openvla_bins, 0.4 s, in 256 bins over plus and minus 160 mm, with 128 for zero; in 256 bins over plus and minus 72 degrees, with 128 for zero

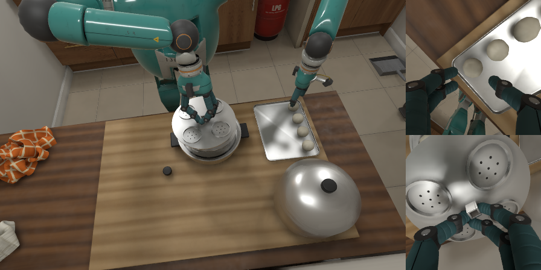R -2 -49 694, 18 74 65, 95 4 -30, 2, tips 0 -12 144, 12 14 147, -12 0 143. L 347 -139 888, 7 50 86, -55 74 -38, 45, tips 0 32 146, 12 -31 147, -12 -31 147. Base. Camera 805, -7 -50 -86

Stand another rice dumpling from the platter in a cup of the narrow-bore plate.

135 105 149 129 131 134 0 128 128 128 128 128 128 128 129 129 128 128 128 128 128 128 92 128 128 128 128 128 128 128 128 128 128 128 128
